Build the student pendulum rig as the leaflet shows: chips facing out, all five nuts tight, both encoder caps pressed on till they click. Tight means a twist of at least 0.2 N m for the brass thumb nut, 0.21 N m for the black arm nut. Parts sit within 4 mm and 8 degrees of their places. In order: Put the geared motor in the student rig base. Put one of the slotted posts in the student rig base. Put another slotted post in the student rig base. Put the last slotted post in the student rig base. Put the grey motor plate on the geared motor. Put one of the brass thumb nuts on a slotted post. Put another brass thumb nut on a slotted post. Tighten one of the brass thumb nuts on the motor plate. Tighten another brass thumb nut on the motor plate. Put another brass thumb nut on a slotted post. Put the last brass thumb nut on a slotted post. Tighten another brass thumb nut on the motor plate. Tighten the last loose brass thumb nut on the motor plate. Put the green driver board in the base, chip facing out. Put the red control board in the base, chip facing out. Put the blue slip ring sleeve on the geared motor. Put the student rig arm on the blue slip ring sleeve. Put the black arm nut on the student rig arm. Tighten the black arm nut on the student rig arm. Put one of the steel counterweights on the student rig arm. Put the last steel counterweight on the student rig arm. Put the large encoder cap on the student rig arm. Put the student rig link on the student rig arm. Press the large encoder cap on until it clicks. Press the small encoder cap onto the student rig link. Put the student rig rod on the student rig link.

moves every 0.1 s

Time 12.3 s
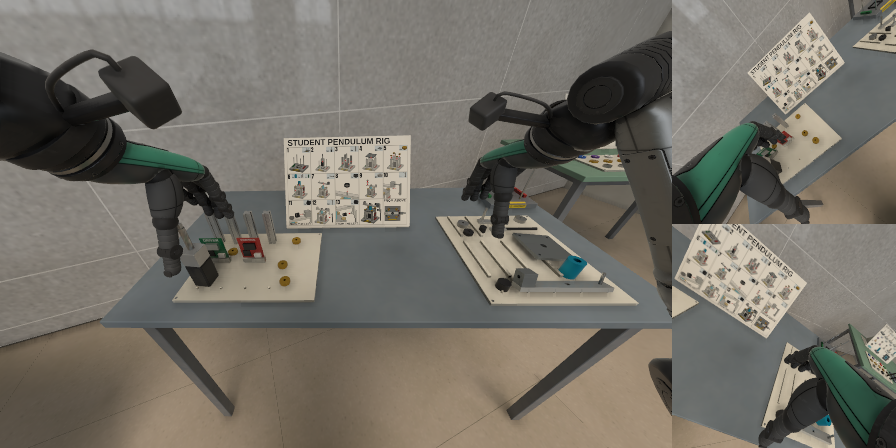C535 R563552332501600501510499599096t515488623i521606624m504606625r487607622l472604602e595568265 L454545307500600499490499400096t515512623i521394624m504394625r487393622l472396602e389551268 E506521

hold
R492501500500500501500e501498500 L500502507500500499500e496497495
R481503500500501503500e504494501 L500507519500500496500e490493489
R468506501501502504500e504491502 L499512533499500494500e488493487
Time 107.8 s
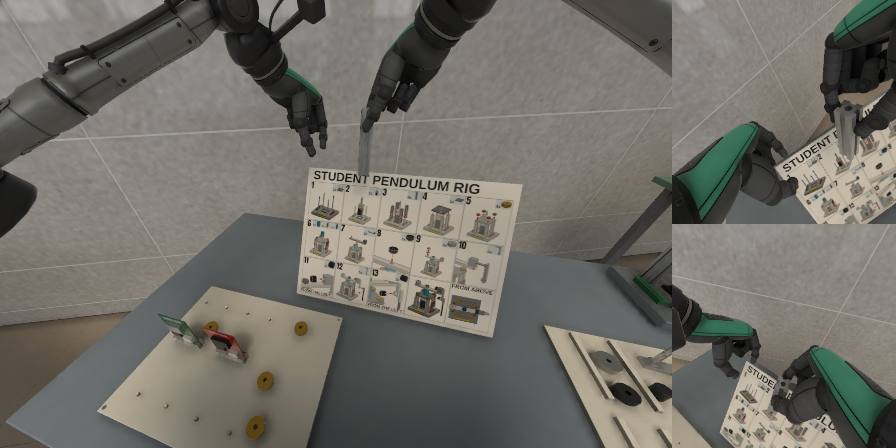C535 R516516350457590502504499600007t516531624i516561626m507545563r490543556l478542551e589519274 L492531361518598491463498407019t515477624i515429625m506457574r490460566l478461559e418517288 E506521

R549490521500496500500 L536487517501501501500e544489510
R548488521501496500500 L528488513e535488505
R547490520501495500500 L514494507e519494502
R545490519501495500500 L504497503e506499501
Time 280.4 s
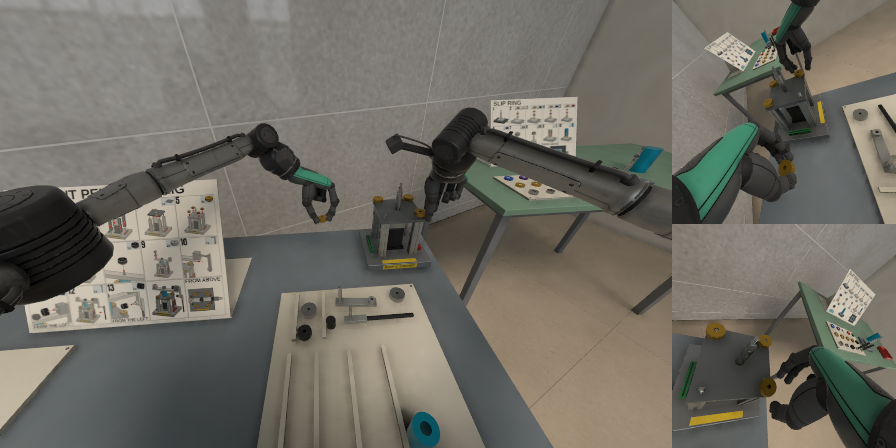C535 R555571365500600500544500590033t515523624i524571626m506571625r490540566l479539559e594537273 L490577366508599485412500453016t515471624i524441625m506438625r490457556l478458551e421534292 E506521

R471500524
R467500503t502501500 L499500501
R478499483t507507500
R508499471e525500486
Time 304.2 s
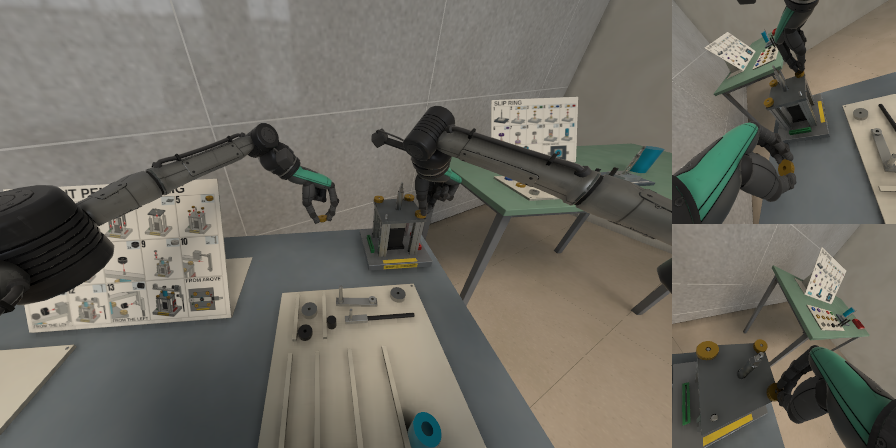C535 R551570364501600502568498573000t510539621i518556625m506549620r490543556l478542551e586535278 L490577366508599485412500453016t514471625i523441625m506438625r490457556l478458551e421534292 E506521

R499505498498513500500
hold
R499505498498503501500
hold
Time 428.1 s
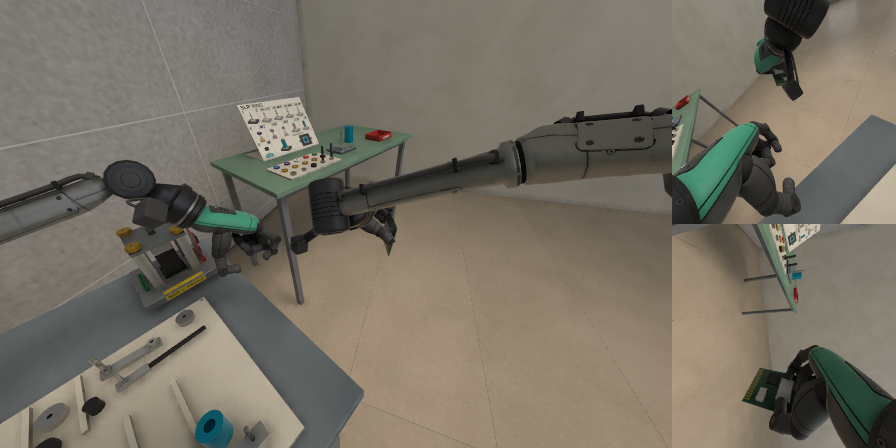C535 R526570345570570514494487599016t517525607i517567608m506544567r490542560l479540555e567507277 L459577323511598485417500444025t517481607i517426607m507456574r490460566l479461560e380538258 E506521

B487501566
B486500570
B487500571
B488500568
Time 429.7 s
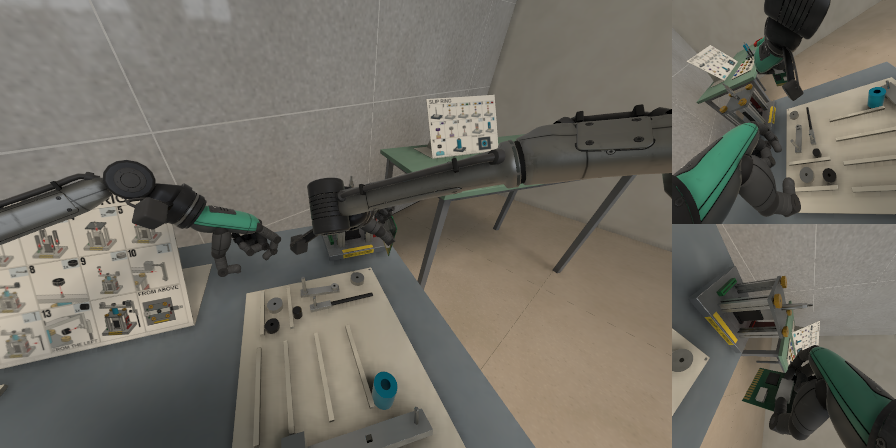C535 R527570345570570514494487599016t517525607i517567608m506544567r490542560l479540555e568507275 L459577323511598485417501444025t517481607i517426607m507456574r490460566l479461560e381538257 E506521

B510516565
B509514557
B507511544
B505507529
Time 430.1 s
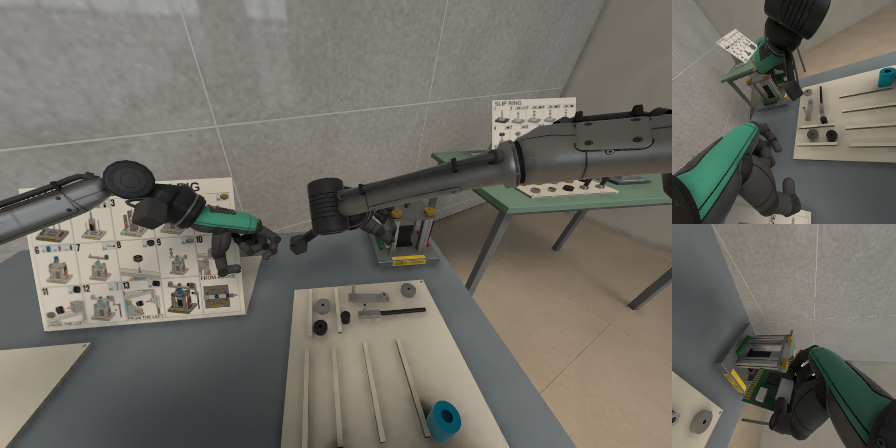C535 R527570345570570514494487599016t517525607i517567608m506544567r490542560l479540555e567507277 L459577323511598485417501444025t517481607i517426607m507456574r490460566l479461560e380538255 E506521

B502503513
hold
hold
hold
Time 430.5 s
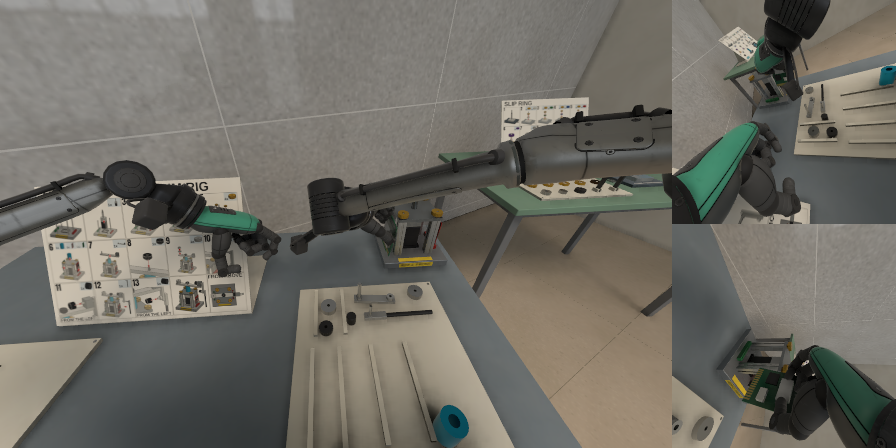C535 R526570345570570514494486599016t517525607i517567608m506544567r490542560l479540555e565507278 L459577323511598485417501444025t517481607i517426607m507456574r490460566l479461560e378538255 E506521

hold
R499504509
R499508519e496515507
R499513529e492524510
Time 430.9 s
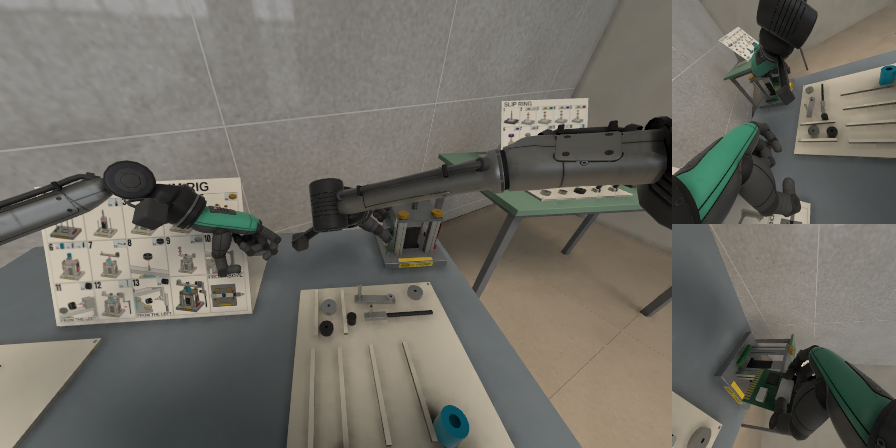C535 R526573351570570514494487599016t517525607i517567608m506544567r490542560l479540555e564510279 L459577323511598485417501444025t517481607i517426607m507456574r490460566l479461560e379538255 E506521

R498516536499500500500
R498519540t501502499i501496499
R499519541500500501500m500500499r500500499l500500499 L501500500
R504519539t501503499i501495498r500500498 L511503499
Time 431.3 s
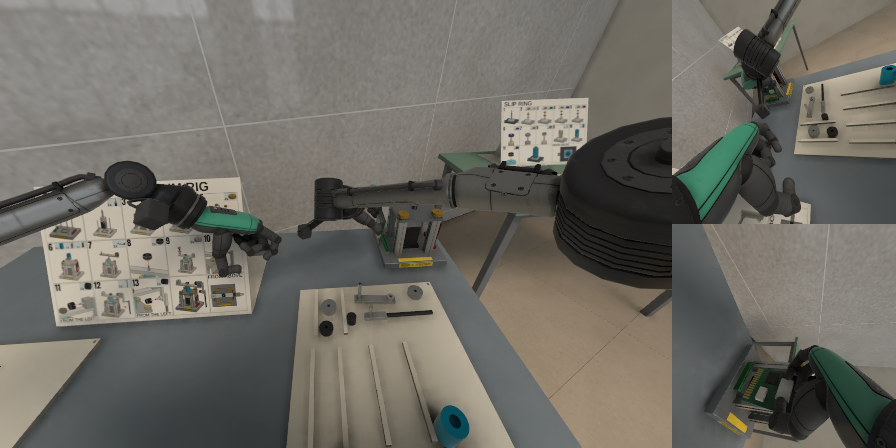C535 R526580367570570512495489599016t518525607i518567608m506544567r490542560l479540554e556522283 L460577323511598485417501444025t517481607i517426607m507456574r490460566l479461560e379538255 E506521

R510518535t500503499m500501498l500501498e488530505 L522507499
R514516527t499504498m500501497r500501498e497528503 L531511499
R515513519r500501498l500501498e503522502 L536512499500501501500
R510506510m500500498 L534510498
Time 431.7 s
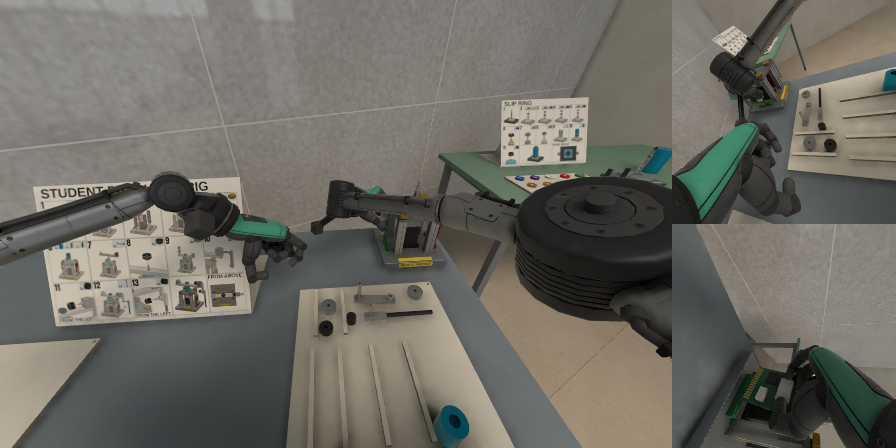C535 R532586378570570512495488599016t518525607i518567608m506545564r490543557l478541552e553532285 L473582322509598485417499445025t517481607i517426607m507456574r490460566l479461560e383539262 E506521

Rt499503498 L528508498
Ri500496499 L515504499
R500499499t500501499i500497499m500500502r500500501l501500501
Rm500499503r500499502l501499502 L500500500
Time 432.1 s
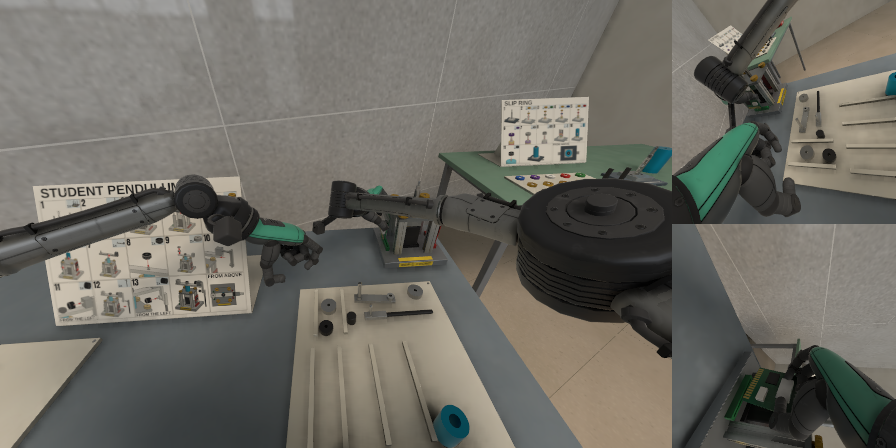C535 R532586378570570513494488599016t517525607i517568608m506545564r490543557l479541552e554533285 L478583322509598485417500445025t517481607i517426607m507456574r490460566l479461560e386541266 E506521

Rm500499503r500499503
Rm500499502l500499502
hold
R499499500
L499499499
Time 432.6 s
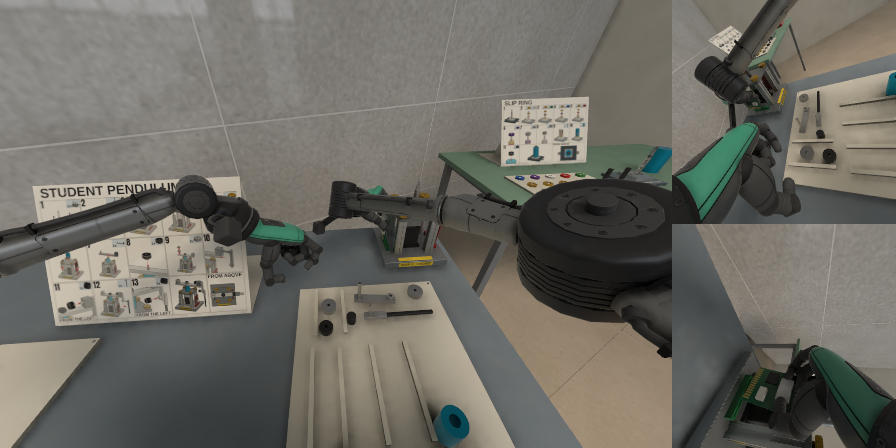C535 R532586378570570513494488599015t518525607i517568608m506543567r490542560l478540554e554533285 L478583322510598485417500445025t517481607i517426607m507456574r490460566l479461560e386541266 E506521

hold
hold
hold
R501500501499499499500
R501501502499499498500e499506500
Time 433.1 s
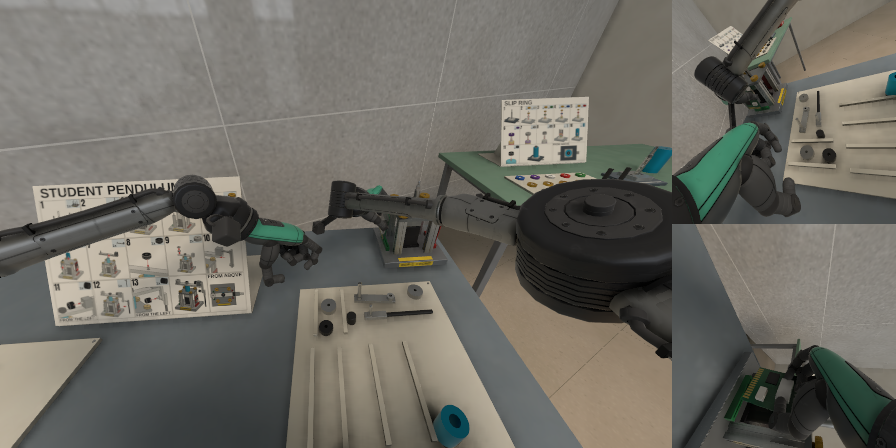C535 R532586378570570513494488599015t518525607i517568608m506543567r490542560l478540554e553533285 L478583322510598485417500445025t517481607i517426607m507456574r490460566l479461560e386541266 E506521

R502501502499499497500e499508500
R502502502499499497500e499507499
R501503501500499498500e500506499
R500504500e501507500
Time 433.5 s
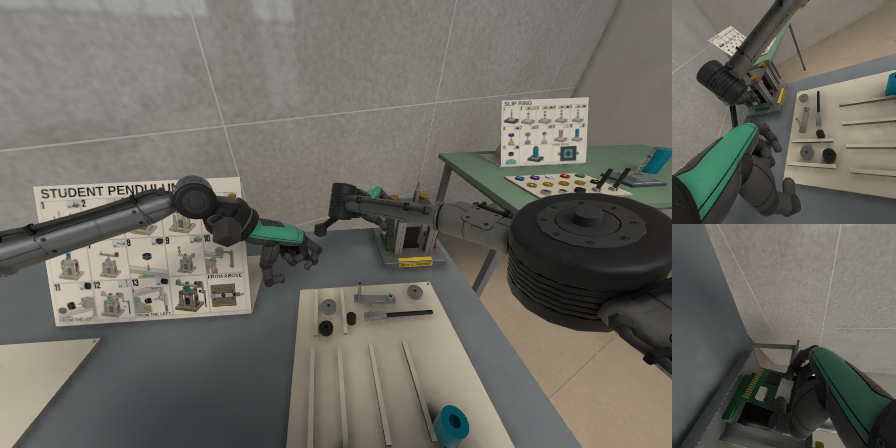C535 R533587379573567513492490599015t518525607i517568608m506543567r490542560l478540554e553537285 L478584322510598485417500445025t517481607i517426607m507456574r490460566l479461560e386541266 E506521

R500503497500500498500e502506500
R500502495500500497500e503505500
R500501494500500496500
R500500494500500496500t499501499m500500501
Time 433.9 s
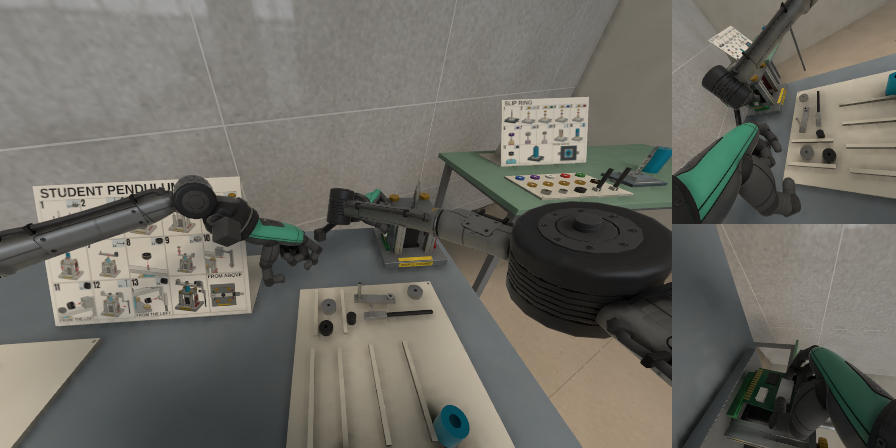C535 R533588377575564513492490599015t518525607i517568608m506543567r490542560l478540554e554539285 L478583322510598485417500445025t517481607i517426607m507456574r490460566l479461560e386541266 E506521

R500499494501500497500
R501500494500500497500
R501500494
R500500494500500498500
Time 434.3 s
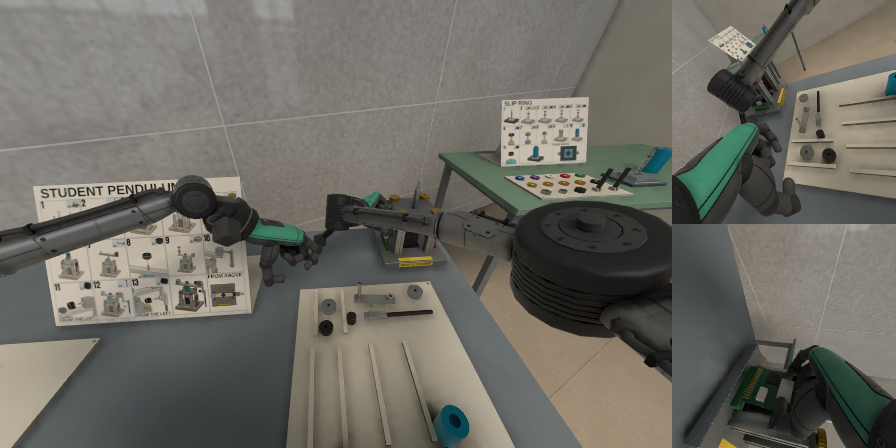C535 R533588375578561513491490599015t517525606i517568608m506543568r490542560l478540554e555538285 L478583322510598485417500445025t517481607i517426607m507456574r490460566l479461560e386541266 E506521

R499500494
R498500494
R499500497497500501500
R501500501495500503500
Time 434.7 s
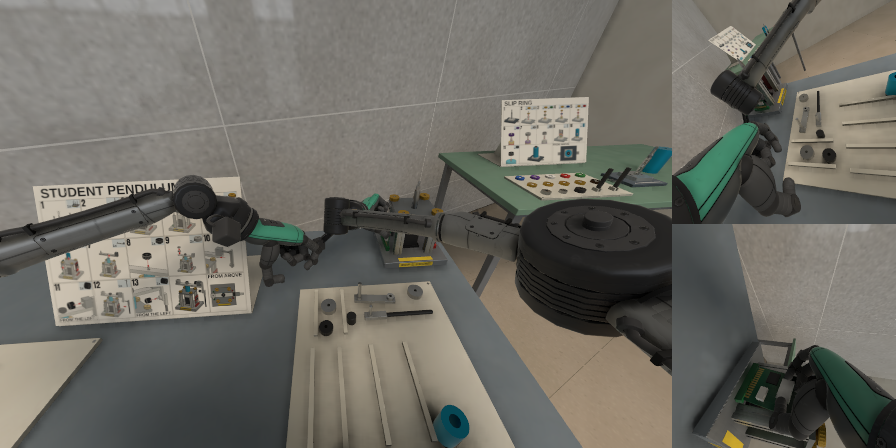C535 R533588373578561513491491599015t517525606i517568608m506543568r490542560l478540554e556538285 L478583322510598485417500445025t517481607i517426607m507456574r490460566l479461560e386541266 E506521

R502501503494500503500
R501502503494500502500
R500502503494500501500
R499501503495500500500
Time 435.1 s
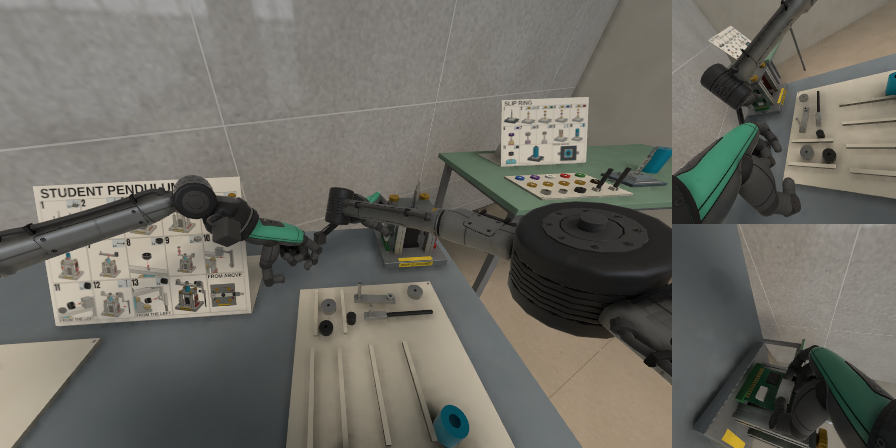C535 R533589374576564507491500600015t517525606i517568608m506543568r490542560l478540554e554539285 L478583322510598485417500445025t517481607i517426607m507456574r490460566l479461560e386541266 E506521

hold
hold
hold
R501501501
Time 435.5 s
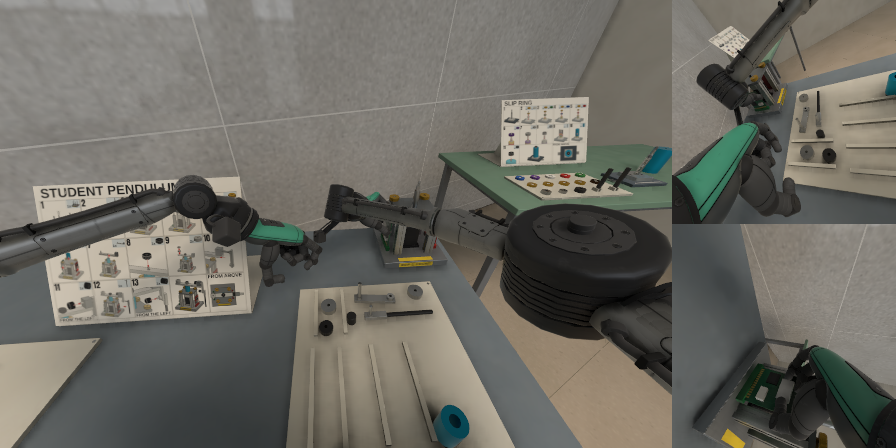C535 R533590375577564505491502600015t517525606i517568608m506543568r490542560l478540554e552539285 L478583322510598485417500445025t517481607i517426607m507456574r490460566l479461560e386541266 E506521

R501503501e499508500
R500505501499500500500e498510499
R500505501e499508498
hold
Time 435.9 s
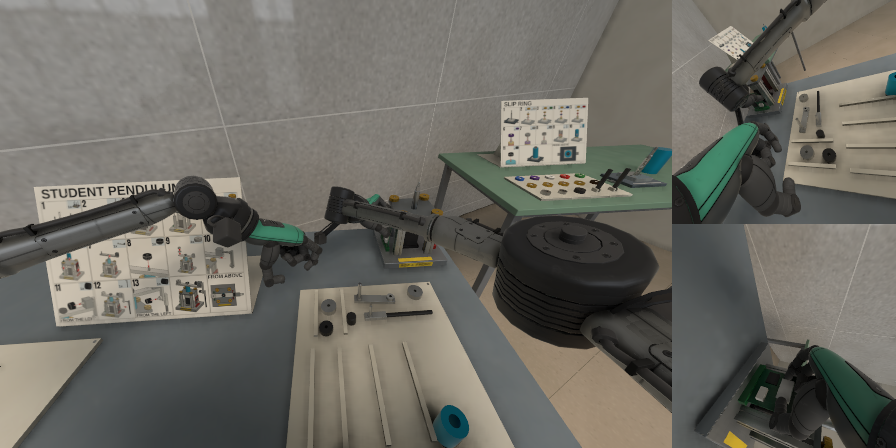C535 R533592375577564505492503600015t517525606i517568608m506543568r490542560l478540554e552542285 L478584322510598485417500445025t517481607i517426607m507456574r490460566l479461560e386541266 E506521

hold
Ri501496498
hold
Rt500501500i501497499
Rt500501500i500499500
Rt500499500i500501500
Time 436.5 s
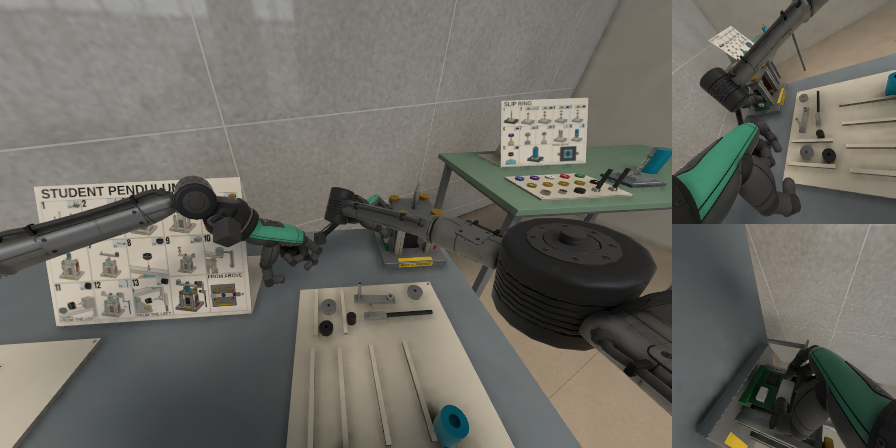C535 R533592375577564505491503600016t517525607i518567608m506543568r490542560l478540554e552543285 L478584322510598485417500445025t517481607i517426607m507456574r490460566l479461560e386541266 E506521

Rt500498500
Rt500497500i500503500e501504499
Rt499497500i499503500
Rt499496500i499506500m500500501r500500501l500500501
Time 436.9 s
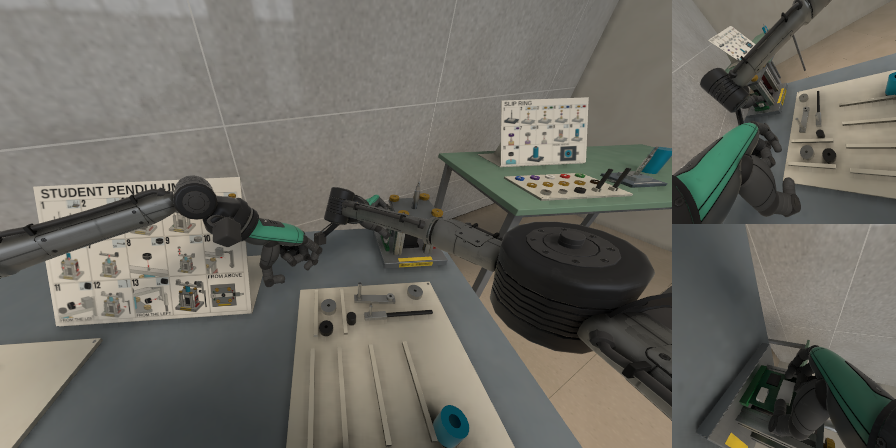C535 R533592375577564505491503600020t517522607i517570608m506543568r490542560l478540554e552544284 L478584322510598485417500445025t517481607i517426607m507456574r490460566l479461560e386541266 E506521

Rm500500504r500499503l500500502
Rm500500505r500499504l500500503
Rm500500504r500498503l500500502
Rm500500503r500500502l500500502
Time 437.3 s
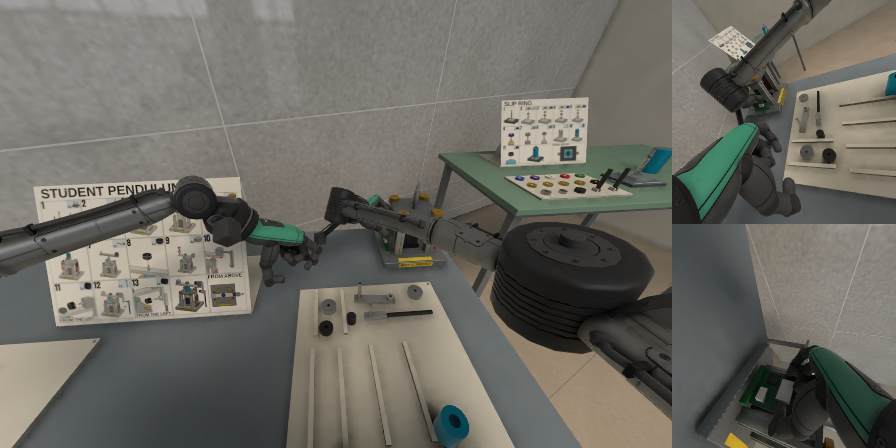C535 R533592375577564505491503600025t516519607i516575608m506543573r490540564l478540557e552544284 L478584322510598485417500445025t517481607i517426607m507456574r490460566l479461560e386541266 E506521

Rr500500502
R499498499 L502500499
R493494495l501500501e501504499 L510500492500498500500
R488488490l501499501 L521500484500496500500
R489482479500500501500 L531499477500495500500
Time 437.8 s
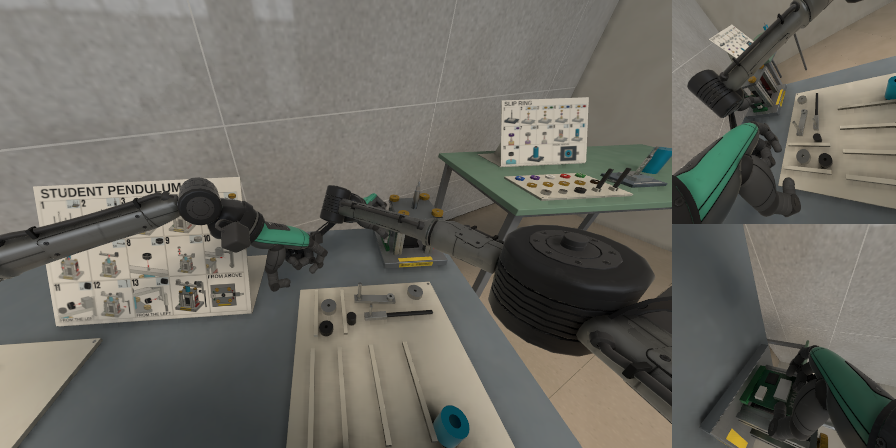C535 R531590373576564505491503600025t516519607i516575608m506543574r490540566l479540559e552544284 L483584319510598485418500442025t517481607i517426607m507456574r490460566l479461560e387541267 E506521

R495474470500500503500 L538499471500494500500
R505466466499501507500 L543499468500493500500e515497518
R513459468499501511500 L544499467500493500500e520496522
R519459470498501515500 L544499466500492500500
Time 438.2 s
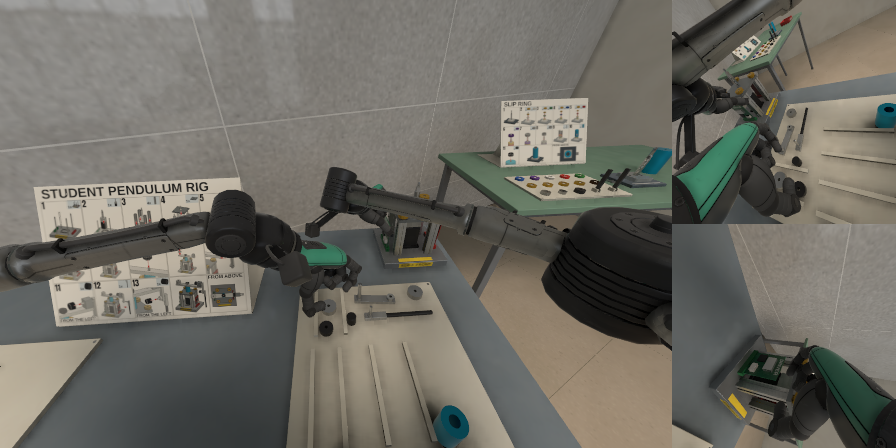C535 R531577361570571505491502600025t516519607i516575608m506543574r490540566l479539559e568538284 L500584307511598487424500435025t517481607i517426607m507456574r490460566l479461560e393540275 E506521

R523464470498501517500 L544500466500492500500
R524471469498501518500 L544500467499492499500
R525478468498501518500t501500500e547498479 L544500467499493500500
R525485468497501518500 L544500467500493500500e552498527
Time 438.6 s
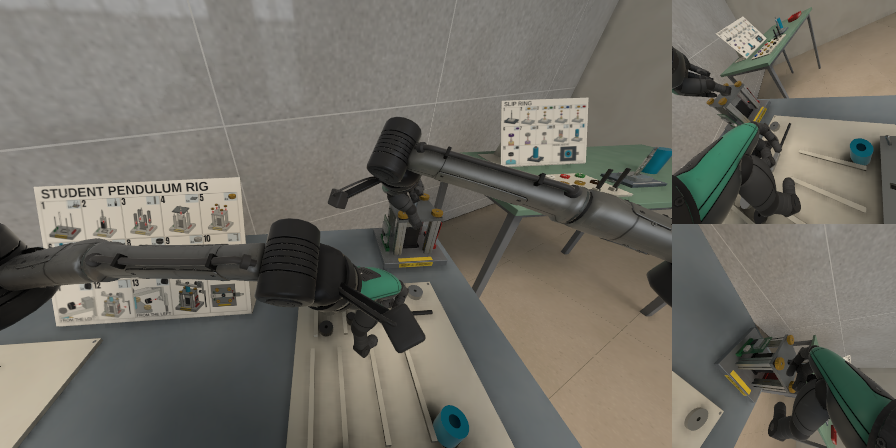C535 R540565348550587504491501600025t516519607i516575608m506543574r490540566l479539559e589536276 L518583293513598487432499427025t517481607i517426607m507456574r490460566l479461560e410541287 E506521

R525489469497501519500 L544499467500492500500e557496524
R524492468498501519500 L544498467500492500500e561497519
R524493468498501519500e538514466 L544500466499493500500e564499513
R525494468497501519500 L543500467500493500500e564498507
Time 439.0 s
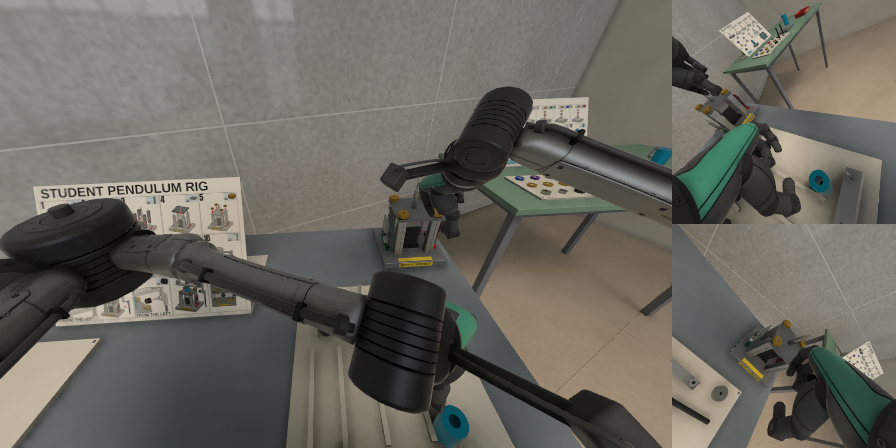C535 R549561334525597502491500600025t517519607i516575608m506543574r490540566l479539559e606540263 L537583279514598489441499420025t517481607i517426607m507456574r490460566l479461560e435539295 E506521

R525495469497501519500 L540500469500493500500e561499501
R525494469498501519500 L534499473500494499500e551499497
R524495468498501519500 L526499479500495499500
R523496469498500519500 L514499489
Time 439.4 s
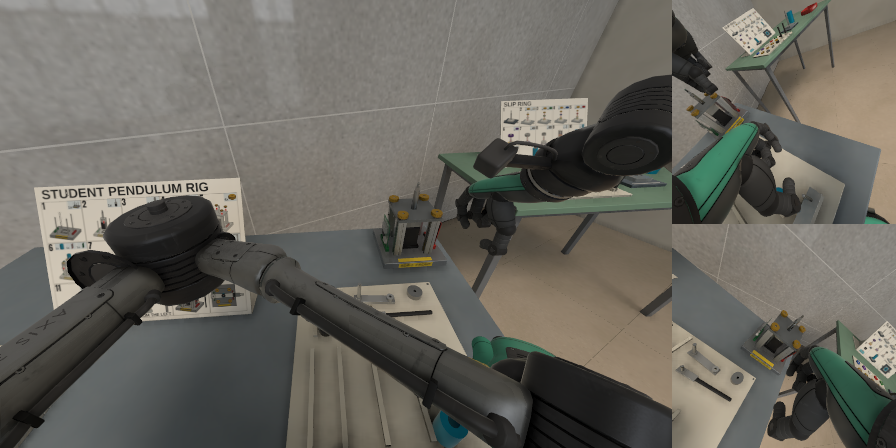C535 R558559321498600500492500600025t517519607i516575608m506543574r490540566l479539559e620542244 L552583268515598490448499414025t517481607i517426607m507456574r490460566l479461560e457539295 E506521

R522495471498500518500
R518496476498501515500
R514497481498501512500 L499500500
R508498490499500507500
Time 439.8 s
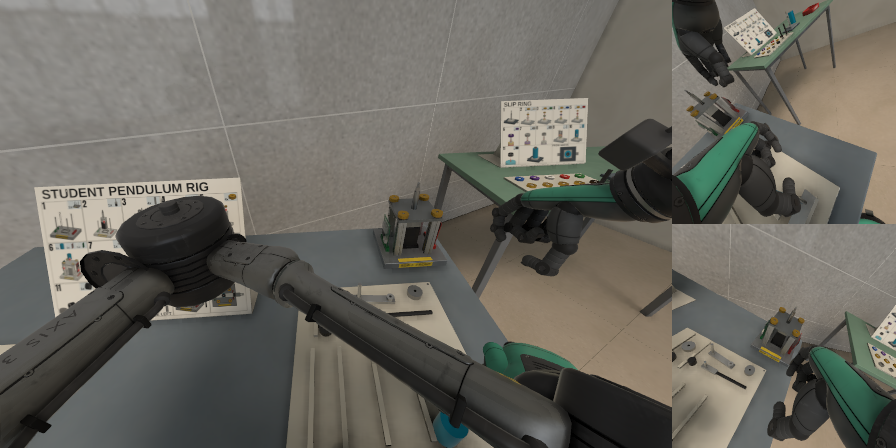C535 R565558311477597498492500600025t517519607i516575608m506543574r490540566l479539559e627539223 L553583267515598490449499414025t517481607i517426607m507456574r490460566l479461560e459539295 E506521

R503499496
hold
hold
hold
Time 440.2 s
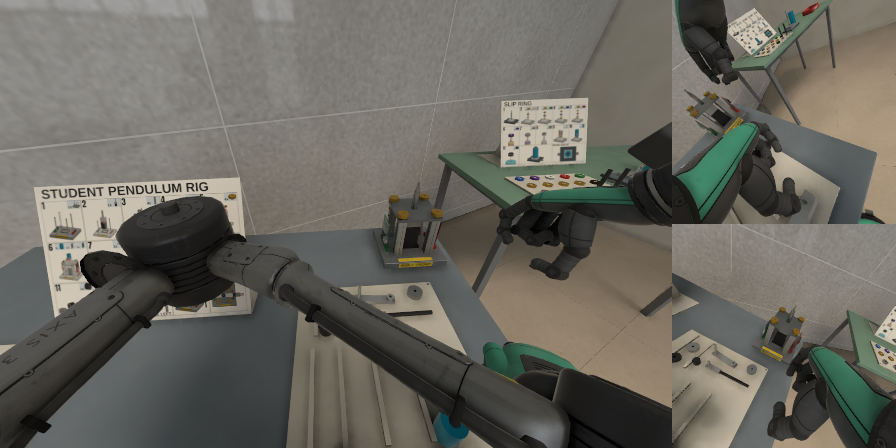C535 R566558310475597498492500600025t517519607i516575608m506543574r490540566l479539559e627538221 L553583267515598490449499414025t517481607i517426607m507456574r490460566l479461560e459539294 E506521

Lt500501504i499496506m499500505
Lt502509513i501487515m499495523
Lt501519516i502476516m498472544
Lt498527511i504475509m497449543
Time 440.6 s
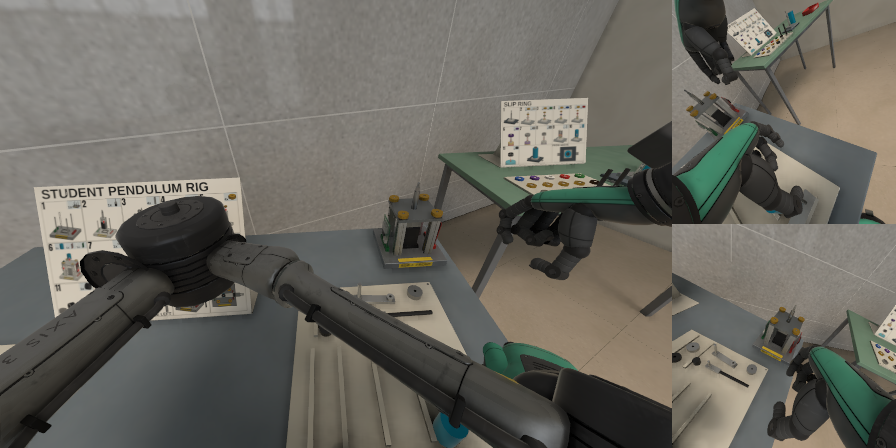C535 R566558310475597498492500600025t517519607i516575608m506543574r490540566l479539559e627538221 L553583267515598490449499414057t518495622i518405624m503442611r490460566l479461560e459539295 E506521

Lt500520504i505487503m500450525
Lt498510499i505494499m503464506
Lt498504499m503483500
hold
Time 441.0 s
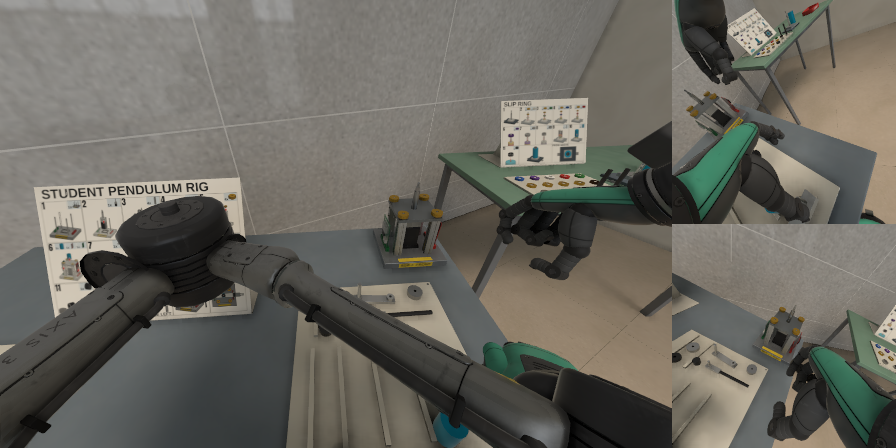C535 R566558310475597498492500600025t517519607i516575608m506543574r490540566l479539559e627538221 L553583267515598490449499414096t515511623i523394624m506395625r490460566l479461560e459539295 E506521

hold
Rt500500501i500501502m500500501
Rt501496508i500507510m499501511
Rt502486515i501519516m499514534
Rt499475515i504526513m499537546
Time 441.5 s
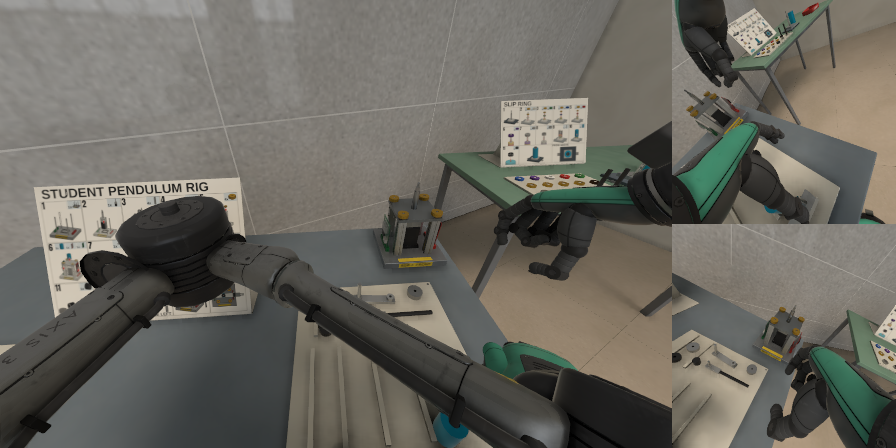C535 R566558310475597498492500600036t518514615i516585619m505545590r490540566l479539559e627538221 L553583267515598490449499414096t515512623i523394624m506394625r490460566l479461560e459539295 E506521

Rt498474508i506520505m501557536
Rt499483501i505509500m501548516
Rt499493499i504502499m501528502
hold
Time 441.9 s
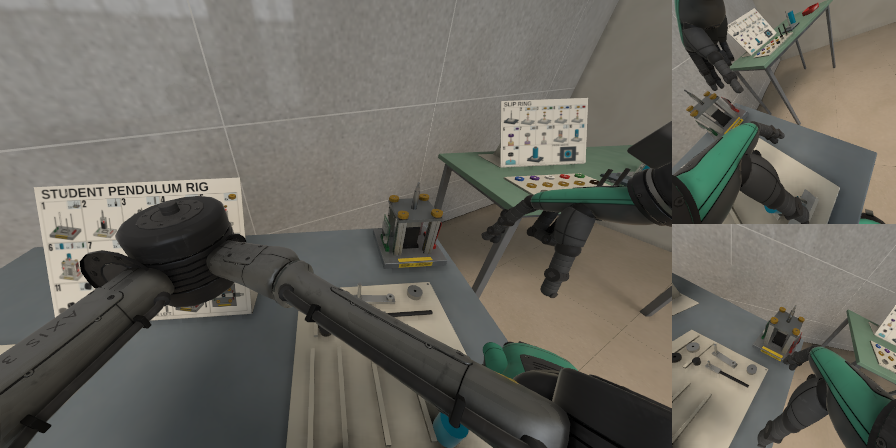C535 R566558310475597498492500600096t516488623i523604625m506603626r490540566l479539559e627538221 L553583267515598490449499414096t515512623i523394624m506394625r490460566l479461560e459539295 E506521

Rt499500500
B499499505
B496496517
B492493534
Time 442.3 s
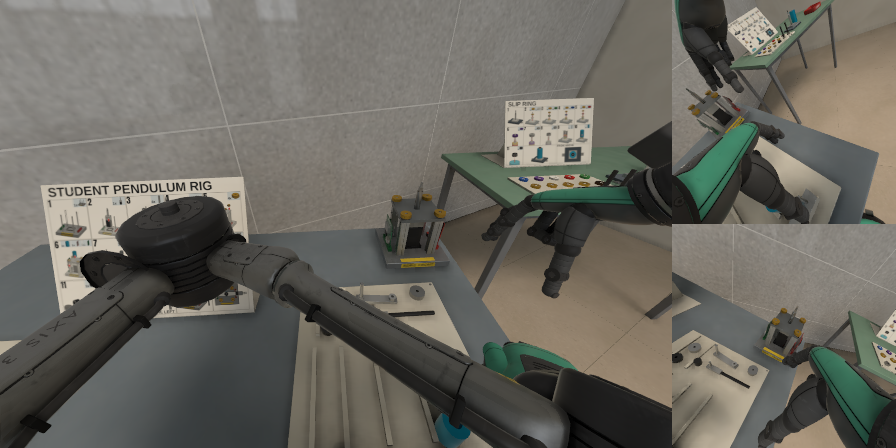C535 R566558310475597497492501600096t516488623i523601626m506606625r490540566l479539559e627538220 L553583267515598490449499414096t515512623i523394624m506394625r490460566l479461560e459539294 E506521

B488489549
R500499499 B486486560
B485485566
B485485566
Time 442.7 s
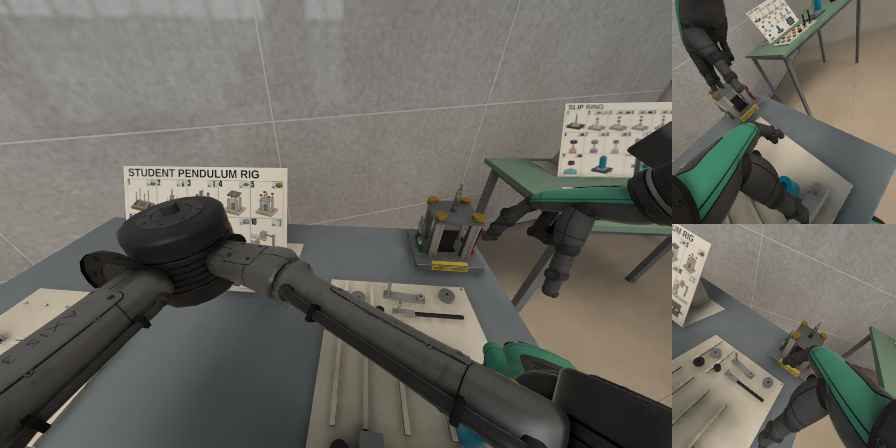C535 R566558310475597498492500600096t516488623i523601626m506606625r490540566l479539559e627538221 L553583267515598490449500414096t515512623i523394624m506394625r490460566l479461560e459539295 E506521

L500500500 B486487560
B489489548
B493493532
B497497515
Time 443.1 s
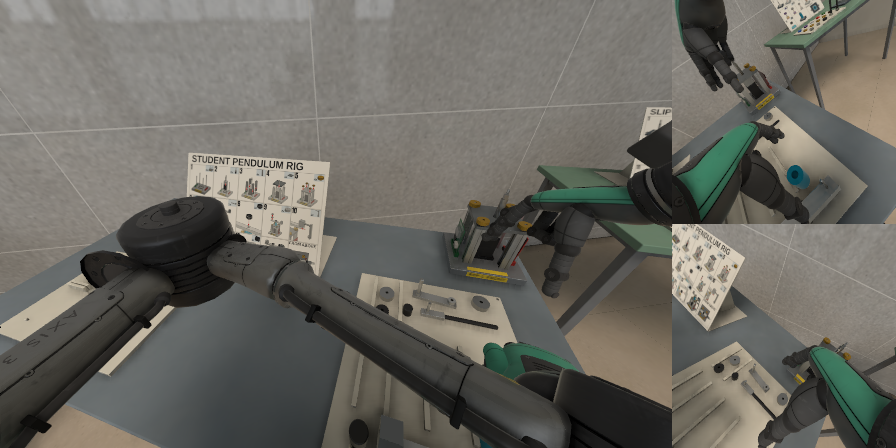C535 R566558310475597498492500600096t516488623i523601626m506606625r490540566l479539559e627538221 L553583267515598490449500414096t515512623i523394624m506394625r490460566l479461560e459539295 E506521

hold
hold
hold
hold
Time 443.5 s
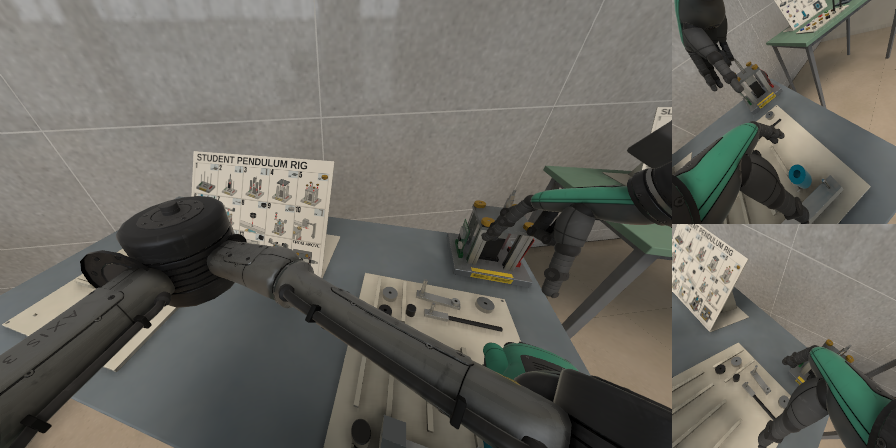C535 R566558310475597497492501600096t516488623i523601626m506606625r490540566l479539559e627538221 L553583267515598490449499414096t515512623i523394624m506394625r490460566l479461560e459539294 E506521

hold
hold
hold
R500501498t499505501i500497500m500495500 L500502502t500495501i501510501m500506500
R500503496t499511501i500492500m500489500 L501504504501499500500t500489501i501515501m500511500
